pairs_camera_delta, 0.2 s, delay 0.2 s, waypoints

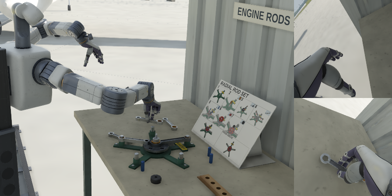R 10 109 2031, -3 95 32, 36 -29 89, 11, tips 15 33 124, 24 59 126, 6 59 125, -10 40 60, -21 40 54. L -299 -195 2207, -3 95 32, -70 20 -68, 96, tips 15 12 123, 21 -106 124, 4 -106 125, -13 -107 122, -28 -104 102. Base. Camera 796, 3 -95 -32

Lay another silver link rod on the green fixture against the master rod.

R: position x=+0 y=-17 z=-24 rotation rx=+0.3 ry=-9.4 rz=-3.1 grip=-11 thumb thumb_x=+2 thumb_y=+17 thumb_z=-5 index index_x=-2 index_y=-7 index_z=-3 middle middle_x=+0 middle_y=-7 middle_z=-3 ring ring_x=+0 ring_y=+1 ring_z=-2 little little_x=+0 little_y=+0 little_z=-1 | L: position x=-1 y=+0 z=+0 | base forward=+0 left=-1 turn_left=+0.0
